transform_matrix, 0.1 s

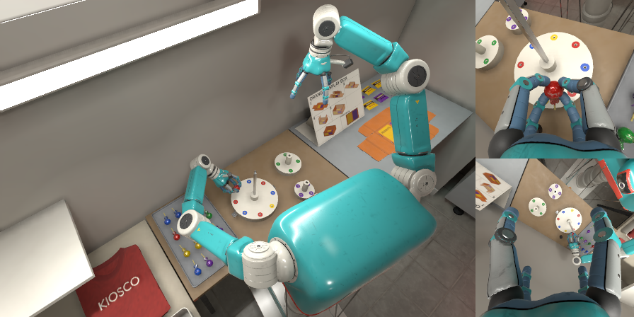R 402 -116 617, 0 0 -100, 0 100 0, 126, tips 0 -73 123, 72 0 123, 0 72 123, -72 0 123. L 460 153 120, -44 -55 -71, -90 28 34, 24, tips 0 17 123, 19 0 123, 0 -20 123, -18 0 122. Base. Camera -134 410 1163, 56 -26 -79, -45 -89 -3
right matrix: -1.000 -0.001 -0.004 0.402 -0.001 1.000 0.000 -0.116 0.004 0.000 -1.000 0.617; gripper: 0.126; thumb: 0.000 -0.073 0.123; index: 0.072 0.000 0.123; middle: 0.000 0.072 0.123; ring: -0.072 0.000 0.123
left matrix: -0.011 -0.897 -0.442 0.460 -0.783 0.283 -0.554 0.153 0.622 0.340 -0.705 0.120; gripper: 0.024; thumb: 0.000 0.017 0.123; index: 0.019 0.000 0.123; middle: 0.000 -0.020 0.123; ring: -0.018 0.000 0.122
base: 0.000 0.000 0.000

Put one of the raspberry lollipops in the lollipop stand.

right matrix: -1.000 -0.001 -0.004 0.402 -0.001 1.000 0.000 -0.116 0.004 0.000 -1.000 0.618
left matrix: 0.172 -0.884 -0.434 0.480 -0.705 0.197 -0.682 0.099 0.688 0.423 -0.589 0.121; gripper: 0.009; thumb: 0.000 0.002 0.116; index: -0.001 0.000 0.113; middle: 0.001 -0.001 0.113; ring: -0.001 0.000 0.113
